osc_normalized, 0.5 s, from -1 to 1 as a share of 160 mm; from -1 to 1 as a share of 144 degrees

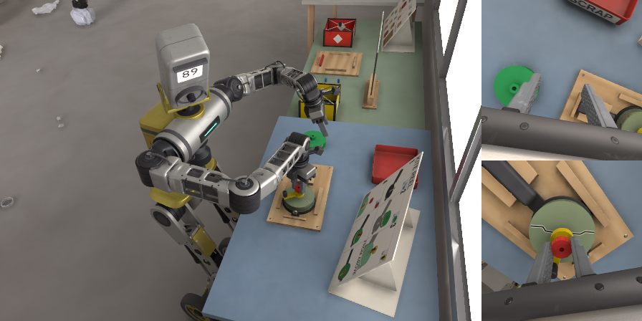R 383 88 88, 0 0 -100, 95 -31 0, 26. L 380 352 162, 32 13 -94, 37 -93 -1, 60. Base. Camera 767 -802 1118, -42 61 -67, 87 48 -11

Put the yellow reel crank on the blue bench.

[0.047, -0.373, 0.242, 0.012, -0.034, -0.072, 1.00, 0.001, -0.653, -0.105, 0.002, 0.003, -0.021, -0.04, 0.000, 0.000, 0.000]
